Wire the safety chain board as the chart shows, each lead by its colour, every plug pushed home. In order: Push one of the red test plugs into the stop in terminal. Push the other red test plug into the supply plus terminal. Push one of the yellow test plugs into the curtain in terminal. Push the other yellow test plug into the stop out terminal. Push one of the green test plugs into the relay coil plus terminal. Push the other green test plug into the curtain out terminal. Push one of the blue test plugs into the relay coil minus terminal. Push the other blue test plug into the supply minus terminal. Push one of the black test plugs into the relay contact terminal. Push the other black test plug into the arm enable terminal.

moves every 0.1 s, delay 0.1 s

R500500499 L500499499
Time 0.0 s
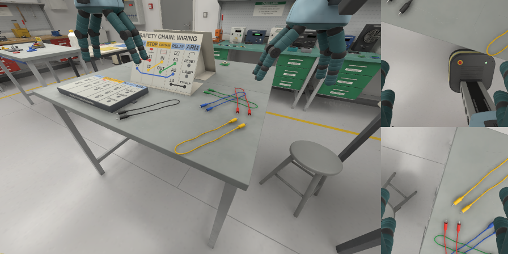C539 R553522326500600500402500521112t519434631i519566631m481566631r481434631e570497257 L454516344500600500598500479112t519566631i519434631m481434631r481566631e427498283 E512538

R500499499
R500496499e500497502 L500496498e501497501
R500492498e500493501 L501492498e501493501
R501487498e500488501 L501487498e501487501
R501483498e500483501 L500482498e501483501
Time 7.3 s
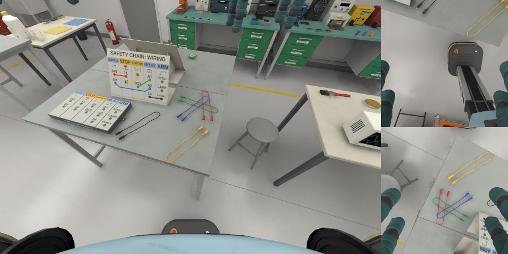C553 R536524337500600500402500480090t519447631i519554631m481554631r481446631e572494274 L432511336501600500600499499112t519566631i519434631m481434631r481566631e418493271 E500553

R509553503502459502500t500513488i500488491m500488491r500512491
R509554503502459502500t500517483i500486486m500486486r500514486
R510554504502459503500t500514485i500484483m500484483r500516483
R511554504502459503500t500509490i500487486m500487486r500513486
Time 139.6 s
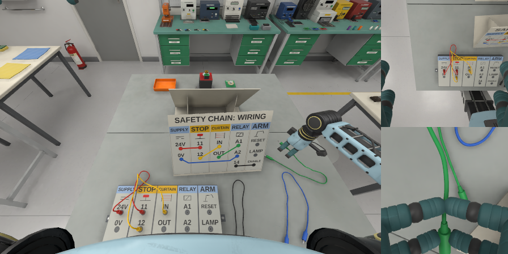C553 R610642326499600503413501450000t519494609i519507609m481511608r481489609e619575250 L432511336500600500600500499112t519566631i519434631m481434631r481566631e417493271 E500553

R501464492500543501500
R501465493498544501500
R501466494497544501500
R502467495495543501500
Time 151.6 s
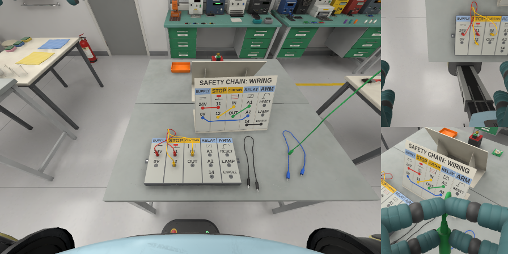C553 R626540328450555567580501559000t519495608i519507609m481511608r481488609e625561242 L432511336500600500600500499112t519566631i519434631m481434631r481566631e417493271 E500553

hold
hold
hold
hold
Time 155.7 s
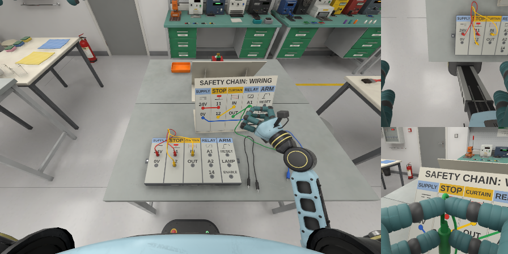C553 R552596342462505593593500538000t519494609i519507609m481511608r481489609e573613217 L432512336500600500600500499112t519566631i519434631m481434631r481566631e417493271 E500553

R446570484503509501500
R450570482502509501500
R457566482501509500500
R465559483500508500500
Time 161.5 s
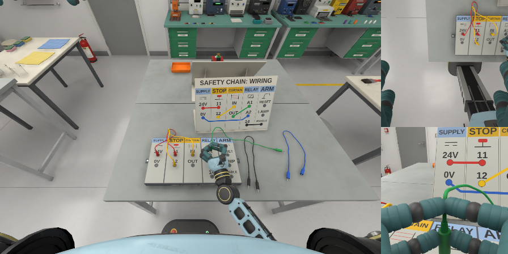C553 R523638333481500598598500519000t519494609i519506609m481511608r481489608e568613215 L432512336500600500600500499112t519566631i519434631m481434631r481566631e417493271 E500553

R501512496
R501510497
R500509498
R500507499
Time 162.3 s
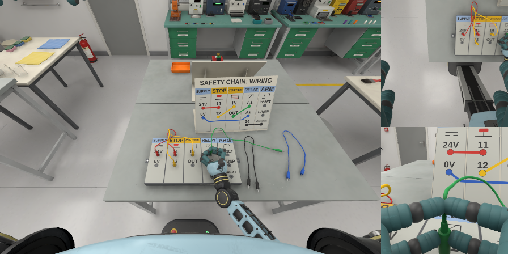C553 R523645332481500598598499519000t519494609i519506609m481511608r481489608e571614218 L432512336500600500600500499112t519566631i519434631m481434631r481566631e417493271 E500553

R500507499
R500509499
R501509499
R501510499
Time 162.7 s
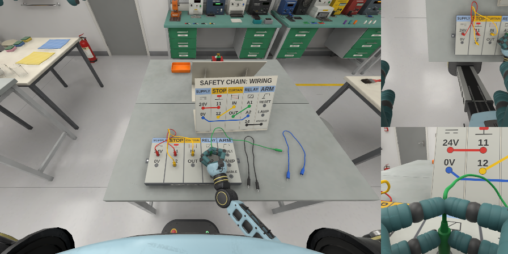C553 R523646332481499598598499519000t519494609i519506609m481511608r481489608e571614220 L432512336500600500600500499112t519566631i519434631m481434631r481566631e418493271 E500553

R501510499
R501510499
R501507499
hold
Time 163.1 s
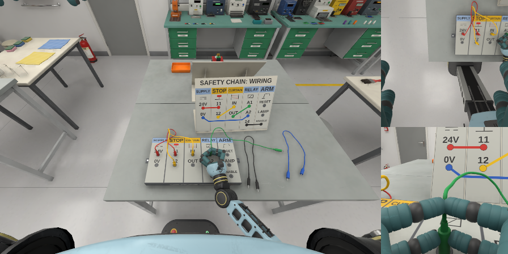C553 R523648332481499598598499519000t519494609i519506609m481511608r481489608e571614221 L432512337500600500600500499112t519566631i519434631m481434631r481566631e418493272 E500553

hold
hold
R501505499m500486489
R501503499t500503495i500492492m500492493r500508493
R501501499t500490500i500508500m500505500r500496500
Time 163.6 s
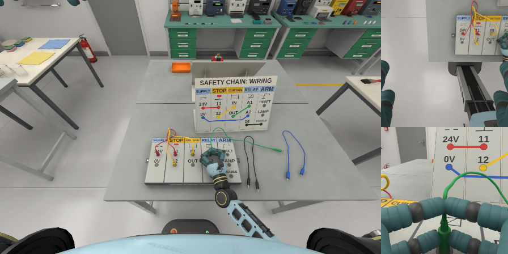C553 R523648332481500598598499519000t519494609i519506609m481510608r481489608e571614221 L432512337500600500600500499112t519566631i519434631m481434631r481566631e418493272 E500553

R501500499t500485502i500519502m500515503r500486502
R501499497t500480503i500521503m500516503r500484503
R501496496m500514503
R501494490t500492501i500508501m500507501r500493501
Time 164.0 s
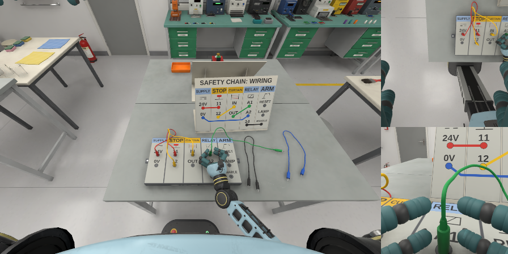C553 R523648331481500598598499519028t519478610i519522610m481523610r481477610e571614219 L432512337500600500600500499112t519566631i519434631m481434631r481566631e418493271 E500553

R502492486t500498500i500503500m500502500r500498500
R503484483
R505473482
R511456486
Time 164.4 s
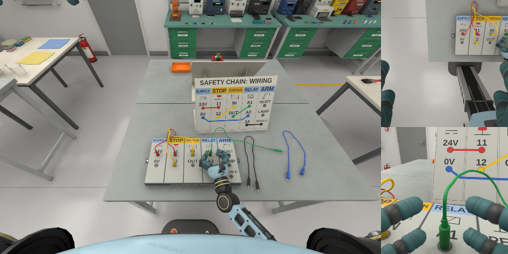C553 R524645327481500598598499519037t519474611i519526611m481526611r481474611e572613216 L432511336500600500600500499112t519566631i519434631m481434631r481566631e417493271 E500553

R521444493500499500500
R540449499495493498500
R558465503489486496500
R569487506481481493500
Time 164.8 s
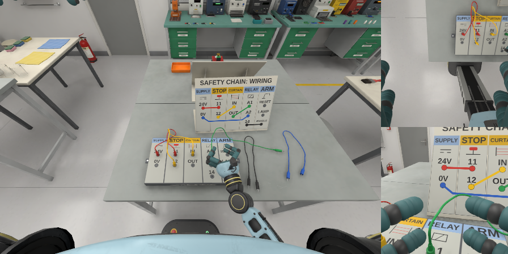C553 R532630326477504597597499523036t519474611i519526610m481526611r481474611e573608205 L432512336501600500600499499112t519566631i519434631m481434631r481566631e418493271 E500553

R572505508475479490500e548484508
R570516508471479487500e554483523
R567520509470479485500e562479537
R563519510470479482500e562474547
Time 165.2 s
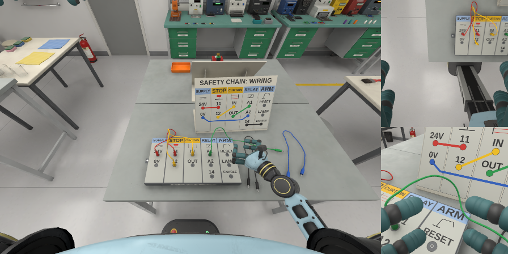C553 R554632328457533584589499546036t519474611i519526610m481526611r481474611e589602206 L432512337500600500600500499112t519566631i519434631m481434631r481566631e417493271 E500553

R559516512472479480500e558470556
R556513512473478478500e550468561
R553511512475477477500
R551508512477476476500
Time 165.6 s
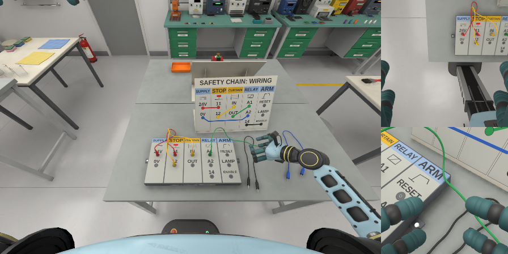C553 R572639331450566556574499567036t519474611i519526610m481526611r481474611e608594222 L432511336500600500600500499112t519566631i519434631m481434631r481566631e417493271 E500553

R549507512479476474500
R548505512481475473500
R546504511483475472500
R544503511485475471500
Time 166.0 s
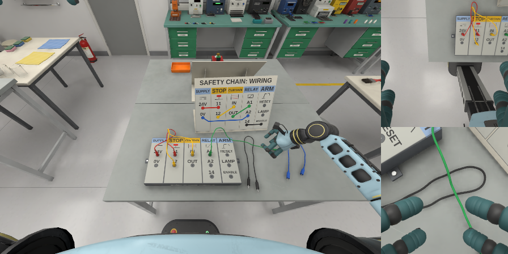C553 R588642334460588525552499585036t519474611i519526610m481526611r481474611e615586242 L432511336500600500600500499112t519566631i519434631m481434631r481566631e417493270 E500553

R543503512487476470500
R540504512489479471500
R537505512492483473500
R530507509495488480500
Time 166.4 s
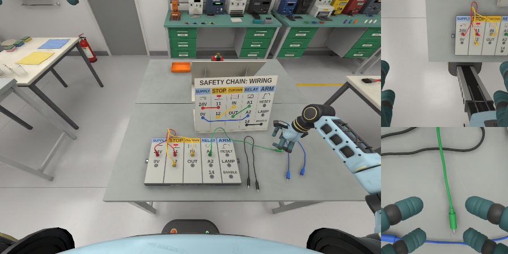C553 R604644338486599504528500596036t519474611i519526610m481526611r481474611e613583257 L432511336500600500600500499112t519566631i519434631m481434631r481566631e417493270 E500553

R522509507498492487500
R513508504499495493500
R505506501
hold
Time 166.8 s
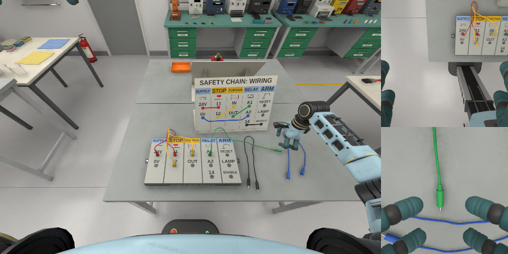C553 R611647340500600500519500598036t519474611i519526610m481526611r481474611e610583263 L432511336500600500600500499112t519566631i519434631m481434631r481566631e417493270 E500553

hold
hold
hold
hold
hold
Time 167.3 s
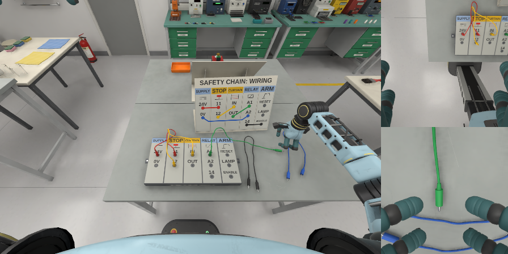C553 R612647340501600500518500598036t519474611i519526610m481526611r481474611e610583263 L432511336500600500600500499112t519566631i519434631m481434631r481566631e417493270 E500553

R498499499
hold
R498499499
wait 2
R498506498t500503499i500496499m500496499r500503499
R497515498
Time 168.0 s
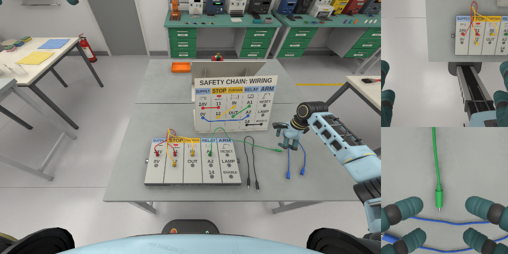C553 R611647340501600500518500598036t519474611i519526610m481526611r481474611e610583263 L432511336500600500600500499112t519566631i519434631m481434631r481566631e417493270 E500553

R495524496500501500500t500503499r500503499
R493531495t500503499i500496499m500497499r500503499
R493535495500502500500t500505499i500495499m500495499r500506499
R493535495t500503498i500495497m500495497r500505497
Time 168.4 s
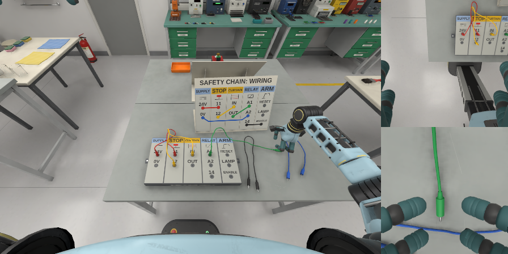C553 R610654339500600500519500598029t519477610i519522610m481523610r481476610e608585264 L432511336500600500600500499112t519566631i519434631m481434631r481566631e417493270 E500553

R495531496501501500500t500503500i500498500m500497500r500504500
R496526497t500503498i500495497m500495497r500505497
R498519498t500499501i500501501m500501501r500500501
R499512499t500502499i500496498m500496498r500504498
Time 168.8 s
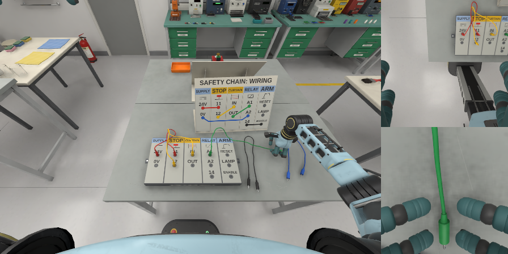C553 R609665338500600500520500598021t519481608i519518608m481518608r481482608e605589264 L432511336500600500600500499112t519566631i519434631m481434631r481566631e417493270 E500553

R500506499500500500500t500500501i500502501m500502501r500499501
Ri500501501m500501501r500499501
hold
hold
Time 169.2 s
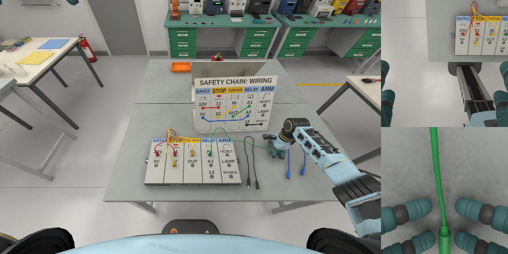C553 R608668338500600500520500598020t519482608i519518608m481518608r481483608e604590265 L432511336500600500600500499112t519566631i519434631m481434631r481566631e417493270 E500553

hold
R499500499t500504501i500496501m500496501r500504501
R499501499
R499502499t500505500i500495500m500495500r500505500
Rt500505500i500495500m500495500r500505500
Rt500505500i500495500m500495500r500505500
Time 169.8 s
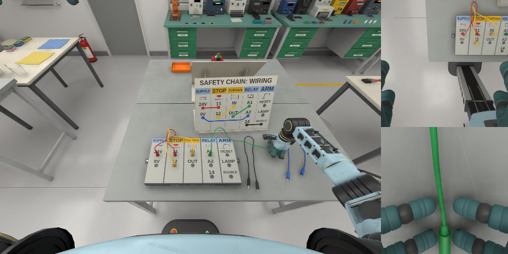C553 R608668339500600500520500598013t519486609i519514609m481515609r481486609e604590265 L432511336500600500600500499112t519566631i519434631m481434631r481566631e417493270 E500553

Rt500505500i500495500m500500501r500500501
Rt500505500i500495500m500501500r500499500
Rt500505500i500495500
Rt500505500i500495500
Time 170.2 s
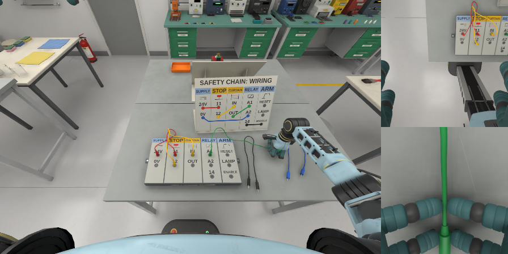C553 R609668339500600500520500598002t519492609i519509609m481513609r481487609e604590266 L432511336500600500600500499112t519566631i519434631m481434631r481566631e417493271 E500553

Rt500501499i500498499m500498499r500502499
Rt500503497i500495496m500494497r500506497
R500502499t500505495i500491493m500490494r500509494
Rt500506496r500509495
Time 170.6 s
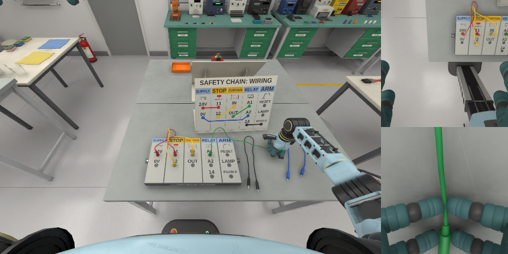C553 R609668339500600500520500598000t519492609i519509609m481513609r481487608e604590266 L432511336500600500600500499112t519566631i519434631m481434631r481566631e417493271 E500553

hold
hold
hold
hold
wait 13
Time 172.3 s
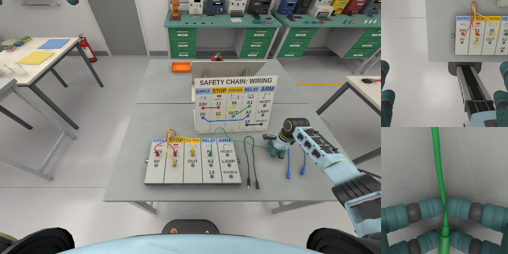C553 R608668339500600500520500598000t519493609i519508608m481512608r481489608e604590265 L432511336500600500600500499112t519566631i519434631m481434631r481566631e417493270 E500553

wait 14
R502493498t500506496i500491494m500491495r500509495
R503483497i500490493m500491494r500509494
R500461498
R494441499m500490493
R482429504500503500500
